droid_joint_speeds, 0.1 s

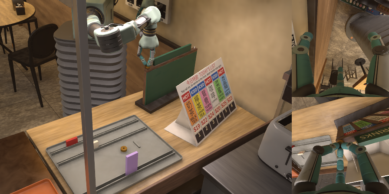R joints 109 65 -94 131 -114 116 -154, 356 -292 271, 0 0 -100, 100 2 0, 7, tips 0 -12 147, 10 6 147, -10 5 147. L joints -25 130 34 142 -85 75 -45, 299 261 288, 0 0 -100, 0 -100 0, 142, tips 0 82 147, 71 -41 147, -71 -41 147. Torso joints 455. Base. Camera 457 -1698 974, -6 84 -54, 99 10 5

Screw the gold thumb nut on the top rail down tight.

[-0.02, 0.00, 0.00, -0.01, -0.01, -0.01, -0.01, 0.95, 0.000, 0.000, 0.000, 0.000, 0.000, 0.000, 0.000, 0.000, 0.000, -0.01, 0.01, 0.00, -0.01, 0.00, 0.00, 0.00, 0.00, 0.000, 0.000, 0.000, 0.000, 0.000, 0.000, 0.000, 0.000, 0.000, 0.000, 0.000, 0.000, 0.00]
